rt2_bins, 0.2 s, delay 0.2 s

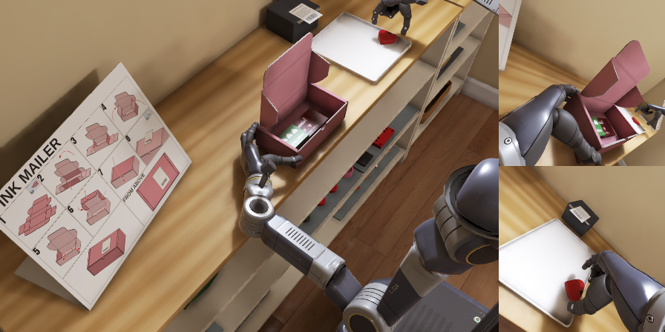R 556 -484 867, 0 1 -100, 99 11 0, 50, tips 15 2 124, 15 91 126, 6 43 74, -10 40 66, -22 39 59. L 548 65 851, -4 -97 -22, -100 6 -6, 96, tips 15 22 118, 21 -115 119, 4 -112 122, -13 -110 120, -29 -106 101. Base. Camera 87 763 1816, 38 -49 -79, -78 -63 1

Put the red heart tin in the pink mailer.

0 128 128 128 128 128 128 122 128 128 128 128 128 128 128 128 128 128 128 128 128 128 128 128 128 128 128 128 128 0 128 128 128 128 128 128 128 128 128 128 128 128 128 128 128 128 128 128
